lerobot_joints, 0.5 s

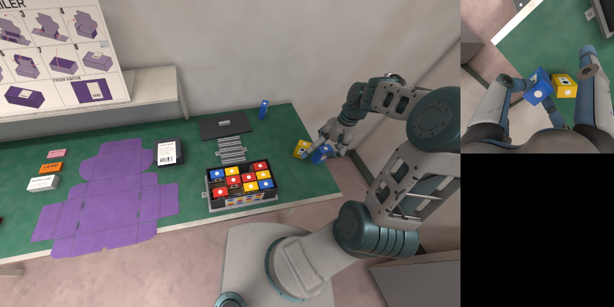R joints 59 -56 13 115 0 52 -29, 488 -163 132, 0 0 -100, 90 44 0, 27, tips 0 -22 156, 106 0 152, 0 24 157, -106 0 152. Torso joints 582. Base. Head 6 56. Camera 11 171 742, 56 6 -83, 11 -99 0
{"j1.pos": 59.4, "j2.pos": -56.3, "j3.pos": 13.1, "j4.pos": 114.6, "j5.pos": 0.3, "j6.pos": 52.2, "j7.pos": -29.5, "grip.pos": 17, "thumb_x.pos": 0.0, "thumb_y.pos": -22.5, "thumb_z.pos": 156.4, "index_x.pos": 105.6, "index_y.pos": 0.0, "index_z.pos": 152.1, "middle_x.pos": 0.0, "middle_y.pos": 23.8, "middle_z.pos": 156.6, "ring_x.pos": -105.6, "ring_y.pos": 0.0, "ring_z.pos": 152.2, "t1.pos": 582.0, "forward.pos": 0.0, "left.pos": 0.0, "turn_left.pos": 0.0, "pan.pos": 6.5, "tilt.pos": 55.9}

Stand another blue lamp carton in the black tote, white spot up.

{"j1.pos": 52.4, "j2.pos": -66.0, "j3.pos": -5.5, "j4.pos": 123.6, "j5.pos": -0.2, "j6.pos": 62.2, "j7.pos": -9.4, "grip.pos": 8, "thumb_x.pos": 0.0, "thumb_y.pos": -12.2, "thumb_z.pos": 151.7, "index_x.pos": 99.6, "index_y.pos": 0.0, "index_z.pos": 155.1, "middle_x.pos": 0.0, "middle_y.pos": 7.1, "middle_z.pos": 148.6, "ring_x.pos": -98.9, "ring_y.pos": 0.0, "ring_z.pos": 155.4, "t1.pos": 582.0, "forward.pos": 0.0, "left.pos": 0.1, "turn_left.pos": 0.0, "pan.pos": 6.5, "tilt.pos": 55.9}
